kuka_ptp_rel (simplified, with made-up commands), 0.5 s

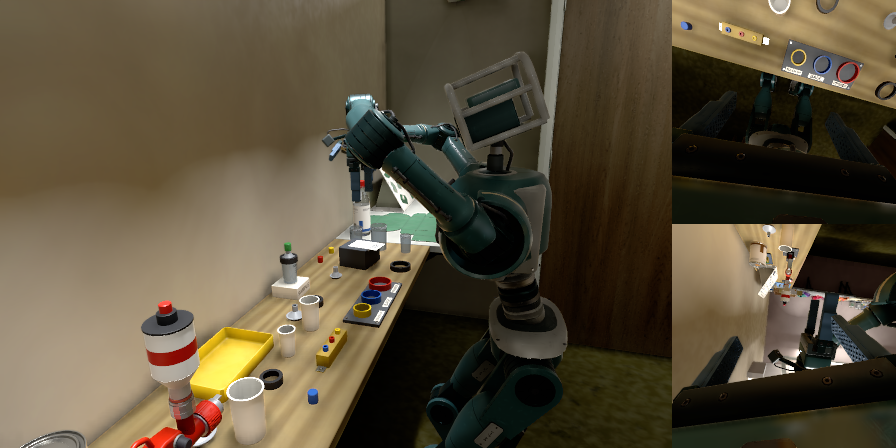R joints 139 54 -118 108 -4 44 -82, 412 -61 441, 6 94 -33, -94 -5 -33, 110. L joints 138 26 -98 99 -46 97 -107, 346 68 386, 0 0 -100, 0 -100 0, 110. Torso joints 397. Base. Camera 66 1090 606, 32 -91 -28, -95 -32 -5

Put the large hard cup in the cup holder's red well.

R: PTP_REL {A1 -8.65, A2 4.45, A3 3.99, A4 4.81, A5 27.93, A6 -33.02, A7 30.84}
L: PTP_REL {A1 -0.01, A2 -0.05, A3 0.00, A4 -0.05, A5 0.00, A6 0.01, A7 0.00}
